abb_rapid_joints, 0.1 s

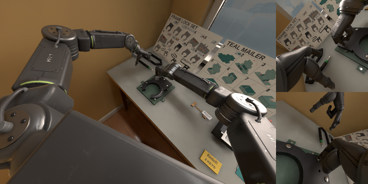R joints 69 7 -91 65 49 -37 33, 608 100 829, 10 9 -99, 76 64 14, 0, tips 18 37 68, 14 40 105, 5 37 63, -8 34 56, -19 33 50. L joints 90 44 -110 75 107 -35 -18, 631 221 893, 0 0 -100, -76 65 0, 81, tips 13 11 103, 20 -89 104, 6 -90 105, -9 -33 55, -18 -33 50. Torso joints 713. Base. Camera 115 29 1370, 49 22 -84, 40 -91 0
T_ROB_R: MoveAbsJ [68.9,6.8,-91.2,64.6,49.0,-37.2,33.4], vmax, fine, tool0;
T_ROB_R: g_MoveTo 0.0;
T_ROB_R: Set_thumb [18.0,37.2,67.6];
T_ROB_R: Set_index [14.5,40.0,104.5];
T_ROB_R: Set_middle [5.3,36.6,62.6];
T_ROB_R: Set_ring [-8.5,33.5,55.8];
T_ROB_R: Set_little [-18.8,32.8,50.1];
T_ROB_L: MoveAbsJ [90.2,43.9,-110.3,74.5,106.8,-34.6,-17.7], vmax, fine, tool0;
T_ROB_L: g_MoveTo 80.6;
T_ROB_L: Set_thumb [13.1,10.9,102.9];
T_ROB_L: Set_index [19.9,-89.3,104.1];
T_ROB_L: Set_middle [5.7,-90.0,105.5];
T_ROB_L: Set_ring [-8.7,-33.4,55.4];
T_ROB_L: Set_little [-18.0,-32.6,49.7];
Set_torso [713.1];
Set_base [0.0,0.0,0.0];

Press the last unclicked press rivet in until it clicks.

T_ROB_R: MoveAbsJ [67.3,5.7,-91.8,61.6,49.3,-35.5,32.1], vmax, fine, tool0;
T_ROB_R: Set_thumb [18.3,36.7,68.0];
T_ROB_R: Set_index [14.3,40.0,104.8];
T_ROB_R: Set_middle [5.1,36.1,62.2];
T_ROB_R: Set_ring [-8.4,33.5,55.7];
T_ROB_R: Set_little [-19.1,32.2,50.6];
T_ROB_L: MoveAbsJ [89.8,43.5,-109.9,73.5,107.4,-34.9,-18.5], vmax, fine, tool0;
T_ROB_L: Set_thumb [12.2,11.1,102.8];
T_ROB_L: Set_index [19.9,-89.5,104.1];
T_ROB_L: Set_middle [5.6,-89.8,104.7];
T_ROB_L: Set_ring [-8.8,-33.3,55.3];
T_ROB_L: Set_little [-17.7,-32.7,49.7];
Set_torso [712.1];
Set_base [0.0,0.1,0.0];
